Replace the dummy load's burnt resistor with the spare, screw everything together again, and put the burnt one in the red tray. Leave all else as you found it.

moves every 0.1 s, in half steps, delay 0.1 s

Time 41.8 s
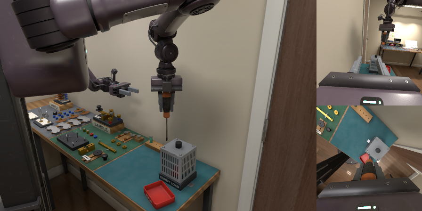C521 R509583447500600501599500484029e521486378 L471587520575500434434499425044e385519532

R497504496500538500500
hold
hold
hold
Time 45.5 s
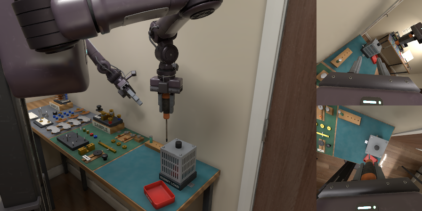C521 R509584447500600500595500468029e522488378 L478599513563547439481433428044e391499536

L507518479498492520500e498518499
L508520473500492525500e502514501
L503522470501494528500e504514500
Re499496506 L500520470501494528500e506514501
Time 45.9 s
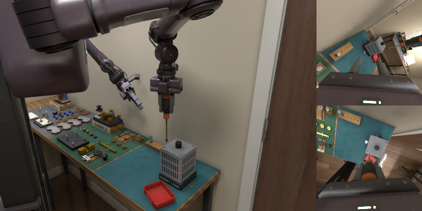C521 R509584447500600500595500468029e522488378 L480603508557558442498430428044e391502536

L497518469502494529500e509514500
L494518469507496529500
L487518470510498531500
L482512474513500530500
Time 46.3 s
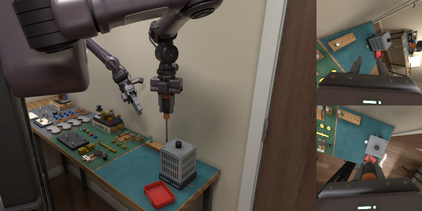C521 R509584447500600500595500468029e522488378 L479608501545572447516435426044e392504537

L478510478516502529500
L476506486518502529500e518508505
L472504493519504527500e520504504
L470500501525506525500e519502506
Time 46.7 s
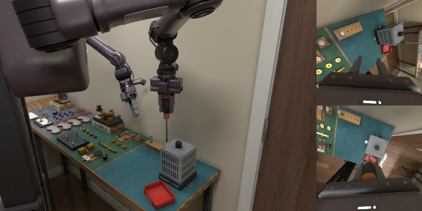C521 R509584447500600500595500468029e522487379 L473610499527586456527450418044e395505537

L471496507527506522500e517504507
L473490515526506519500e517500507
L473486519527506517500e521496507
L476484523526506515500e518496505
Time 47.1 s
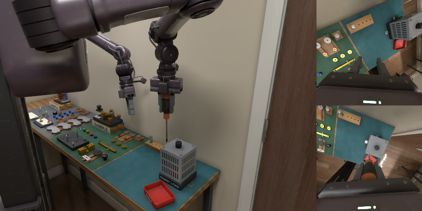C521 R509584447500600500595500468029e522487379 L467609502511596474529472408044e397504538

L478484527525506512500e515498506
L481482526524506511500e515496506
L486482524521506507500e515494506
L488484521518504505500e516494504
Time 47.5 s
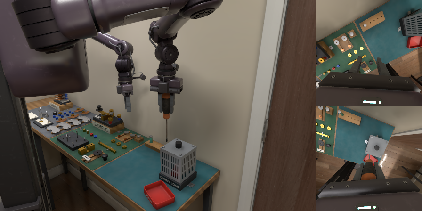C521 R509584447500600500595500468029e522487379 L463605509503600492526491404044e399503538

L490486517513504505500e512494502
L493490512510502503500
L497494505506502501500
L497496501
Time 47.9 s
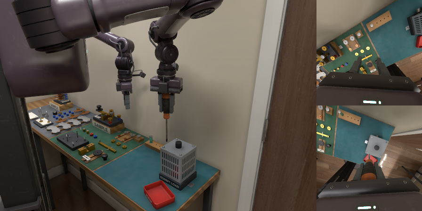C521 R509584447500600500595500468029e522487379 L462603512500600500524500403044e400502539

hold
hold
R497498496500484500500
R497500496500470500500
R496498500500466500500
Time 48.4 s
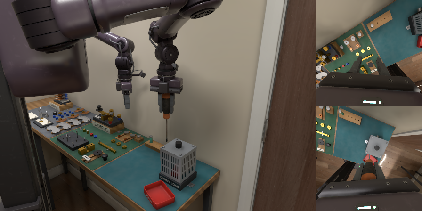C521 R509584447500600500597500476029e521487379 L462603512500600500524500403044e400502539

R493496501500466500500
R491496500500466500500
R490498501500464500500e493488512
R489500503500464500500e492486514
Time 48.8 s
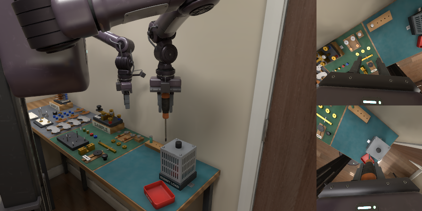C521 R507584447500600500600500502029e520485381 L462603512500600500524500403044e400503539

R489500503500466500500
R493504501500466500500
R496512500501466498500
R497522498501466498500
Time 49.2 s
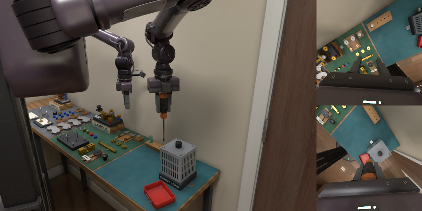C521 R506585449500600500596500529029e519483383 L462603512500600500524500403044e400503539

R497528496500468500500
R497518496502480501500
hold
hold
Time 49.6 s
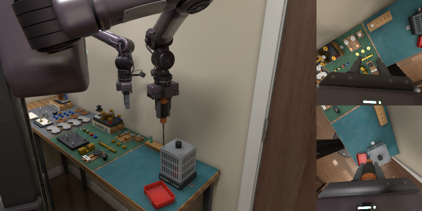C521 R505590449500600500588500547029e519485384 L462603512500600500524500403044e400503539

R499498497 L497498496
R499500497
R499508497500498500500
R499514497500488500500
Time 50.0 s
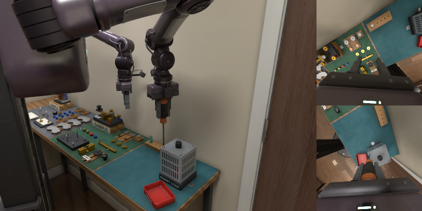C521 R505590449500600501588500547029e519485384 L462603512500600500524500403044e400503539

R497508496500452500500e491490516
R498504495500414500500e486472517
R498502495500396500500
R498502495501394498500
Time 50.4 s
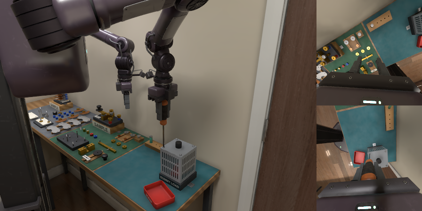C521 R506591448499600500558500581029e517480386 L462603512500600500524500403044e400503539

R498502495501394498500e479468521
R500502496500394500500
R500502496500394500500
R500502496501394498500
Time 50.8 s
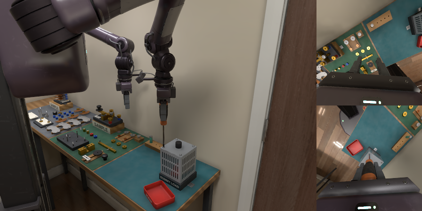C521 R506591448499600500481500598029e513473390 L462603512500600500524500403044e400503539

R499502497501394498500e484484516
R499502497501394498500e494498510
R499502497501392498500e500504504
R500502496500392500500e501506503
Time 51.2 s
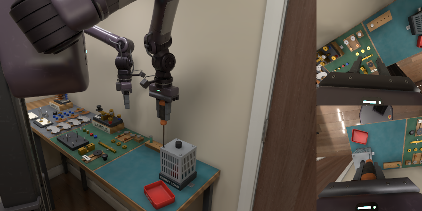C521 R506591448500600500415500553029e511471391 L462603512500600500524500403044e400503539

R499502497500394500500e503510502
R499502497500394500500e499504506
R499502497500394500500e496500507
R499502497500394500500e501506503
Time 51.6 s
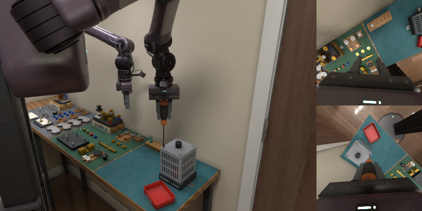C521 R506591448500600500403500475029e511471391 L462603512500600500524500403044e400503539

R499502497500392500500e503508502
R499502497500394500500e503508504
R499502497500394500500e500504504
R497502496500394500500
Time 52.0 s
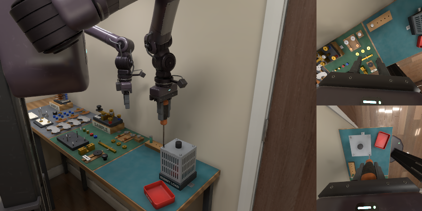C521 R506591449500600500452500412029e511471391 L462603512500600500524500403044e400503539

R497502498500394500500
R497502498501400498500
R497502496501438498500
R497502496
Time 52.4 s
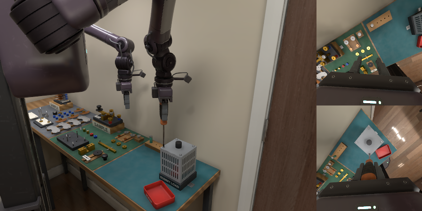C521 R506591449500600500525500403029e507467394 L462603512500600500524500403044e400503539

hold
R499502497500500500500
hold
R497494496
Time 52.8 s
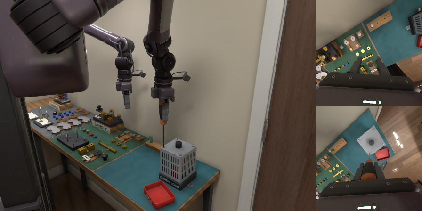C521 R506591449500600500528500404029e507467395 L462603512500600500524500403044e400503539

R497488496500508500500
R499488497500546500500
R499494497500586500500
R500498496500602500500
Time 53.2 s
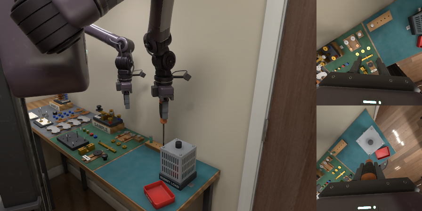C521 R506590449500600500504500400029e509468392 L462603512500600500524500403044e400503539

R500500496500604500500
R498500495500606500500
R498498495500606500500
R497498496500606500500
